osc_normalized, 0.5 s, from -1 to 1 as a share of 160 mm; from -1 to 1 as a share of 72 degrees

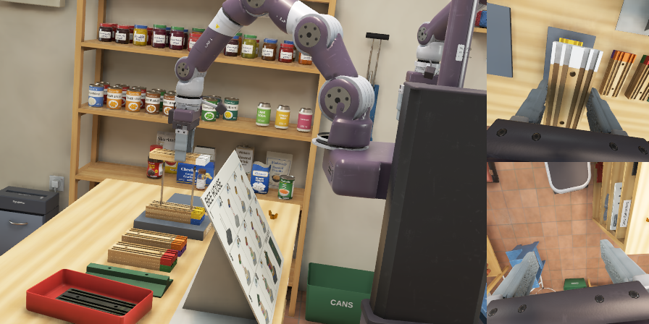R 346 -58 356, 0 0 -100, 0 100 0, 94. L 268 563 209, -1 0 -100, -99 16 1, 57. Base. Camera -1407 432 611, 97 -2 -24, 1 -99 10

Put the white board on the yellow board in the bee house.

[0.000, 0.000, 0.000, 0.000, 0.000, 0.000, -1.00, 0.008, -0.008, -0.029, 0.003, 0.001, 0.001, 0.02, 0.000, 0.000, 0.000]
